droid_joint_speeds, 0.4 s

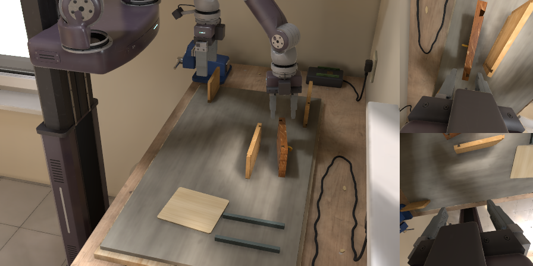R joints -26 15 21 117 0 26 26, 348 -45 285, 0 -1 -100, 0 -100 1, 94. L joints -24 71 5 58 -1 42 -56, 567 -25 149, 7 -3 -100, -98 -18 -6, 45. Torso joints 933. Base. Camera 670 -1252 846, -23 81 -53, 96 27 -1

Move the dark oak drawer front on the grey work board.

[-0.04, 0.03, -0.01, -0.04, -0.02, 0.03, 0.06, 0.00, 0.03, -0.01, 0.01, 0.01, 0.02, -0.02, -0.04, 0.52, 0.000, 0.000, -0.002, 0.000]
